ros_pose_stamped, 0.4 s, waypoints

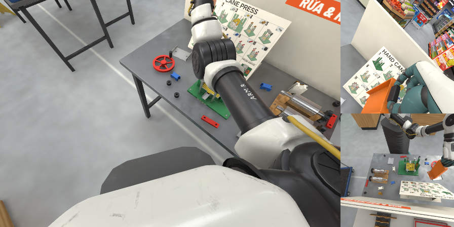R 674 -353 364, 8 -9 -99, 73 -67 12, 17, tips 15 26 124, 17 70 125, 7 45 63, -10 43 56, -22 42 51. Base. Camera 72 -20 634, 44 -12 -89, -25 -97 1
pose: {position: {x: 0.6742, y: -0.3529, z: 0.3640}, orientation: {x: 0.915, y: 0.399, z: 0.017, w: 0.056}}
gripper: {position: 0.0168}
thumb: {thumb_x: 0.0152, thumb_y: 0.0256, thumb_z: 0.1241}
index: {index_x: 0.0174, index_y: 0.0700, index_z: 0.1255}
middle: {middle_x: 0.0065, middle_y: 0.0448, middle_z: 0.0627}
ring: {ring_x: -0.0098, ring_y: 0.0428, ring_z: 0.0556}
little: {little_x: -0.0217, little_y: 0.0415, little_z: 0.0508}
base: {forward: 0.0000, left: 0.0000, turn_left: 0.000}

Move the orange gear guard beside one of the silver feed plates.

pose: {position: {x: 0.6750, y: -0.3527, z: 0.3193}, orientation: {x: 0.915, y: 0.400, z: 0.015, w: 0.054}}
gripper: {position: 0.0019}
thumb: {thumb_x: 0.0191, thumb_y: 0.0536, thumb_z: 0.1142}
index: {index_x: 0.0191, index_y: 0.0431, index_z: 0.1156}
middle: {middle_x: 0.0066, middle_y: 0.0446, middle_z: 0.0633}
ring: {ring_x: -0.0100, ring_y: 0.0430, ring_z: 0.0553}
little: {little_x: -0.0210, little_y: 0.0408, little_z: 0.0516}
base: {forward: 0.0000, left: 0.0001, turn_left: 0.000}
